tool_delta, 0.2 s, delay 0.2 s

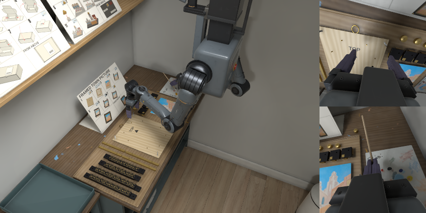R 119 1277 1648, -68 66 32, 43 0 90, 5. L -151 1266 1329, 0 100 0, 43 0 90, 94. Base. Camera 1370, 1 68 74, 100 -2 0

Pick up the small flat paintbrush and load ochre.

R497501520500500500495 L500500500
